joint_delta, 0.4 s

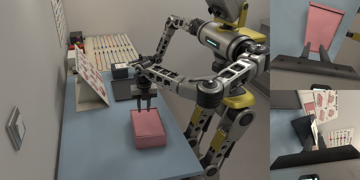R joints 22 86 -93 81 -87 -66 94, 366 -578 76, 99 -8 -9, 9 -1 100, 18. L joints 81 24 -83 87 81 -92 -37, 481 82 162, 1 0 -100, -99 16 -1, 30. Torso joints 451. Base. Camera 744 890 789, -23 -82 -52, -96 29 -3

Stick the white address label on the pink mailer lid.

R499500499498499499502482 L500499500499500500500500 B500500500
